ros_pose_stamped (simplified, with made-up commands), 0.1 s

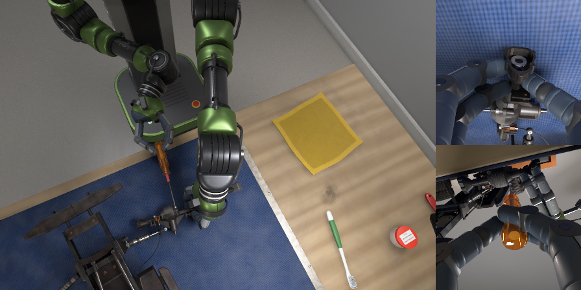R 577 -158 50, 99 -14 -10, 15 98 12, 1, tips 0 -10 143, 12 -1 143, -12 17 145. L 745 -137 28, -15 -28 -95, 98 -14 -12, 9, tips 0 20 144, 12 -8 144, -12 -3 145. Camera 847 -165 722, -30 21 -93, 44 90 6
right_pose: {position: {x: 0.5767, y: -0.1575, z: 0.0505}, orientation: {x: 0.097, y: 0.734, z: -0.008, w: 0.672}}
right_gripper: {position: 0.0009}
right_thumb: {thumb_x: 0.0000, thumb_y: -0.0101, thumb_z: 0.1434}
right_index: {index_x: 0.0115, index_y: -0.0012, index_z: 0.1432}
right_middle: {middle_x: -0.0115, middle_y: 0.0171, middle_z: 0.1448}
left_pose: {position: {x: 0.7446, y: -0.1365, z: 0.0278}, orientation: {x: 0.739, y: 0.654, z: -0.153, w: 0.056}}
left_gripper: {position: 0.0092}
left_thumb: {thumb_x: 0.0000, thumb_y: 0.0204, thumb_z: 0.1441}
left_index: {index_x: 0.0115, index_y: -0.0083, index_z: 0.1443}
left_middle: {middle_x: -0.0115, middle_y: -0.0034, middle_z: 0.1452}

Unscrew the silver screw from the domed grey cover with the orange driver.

right_pose: {position: {x: 0.5765, y: -0.1543, z: 0.0479}, orientation: {x: 0.341, y: 0.661, z: 0.215, w: 0.633}}
right_gripper: {position: 0.0000}
right_thumb: {thumb_x: 0.0000, thumb_y: 0.0174, thumb_z: 0.1258}
right_index: {index_x: 0.0115, index_y: -0.0042, index_z: 0.1416}
right_middle: {middle_x: -0.0115, middle_y: -0.0240, middle_z: 0.1178}
left_pose: {position: {x: 0.7445, y: -0.1366, z: 0.0267}, orientation: {x: 0.740, y: 0.653, z: -0.153, w: 0.055}}
left_gripper: {position: 0.0000}
left_thumb: {thumb_x: 0.0000, thumb_y: -0.0128, thumb_z: 0.1278}
left_index: {index_x: 0.0115, index_y: 0.0263, index_z: 0.1186}
left_middle: {middle_x: -0.0115, middle_y: 0.0169, middle_z: 0.1336}
